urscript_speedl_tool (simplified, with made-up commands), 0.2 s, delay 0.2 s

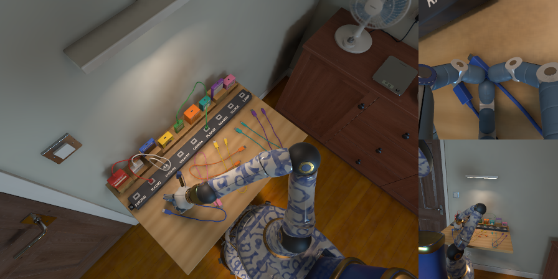R -146 1047 166, -57 82 3, 82 57 -6, 6, tips 0 -13 133, 11 2 133, -8 3 133. Base. Camera 1052, 0 92 39, 100 0 0

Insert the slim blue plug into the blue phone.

speedl(in_tool([-0.002, -0.009, -0.021, 0.00, 0.00, 0.00]), a=5)
rq_move(255)
set_thumb([0.000, 0.000, 0.000])
set_index([0.000, 0.000, 0.000])
set_middle([0.000, 0.000, 0.000])
set_base([0.000, 0.000, 0.00])
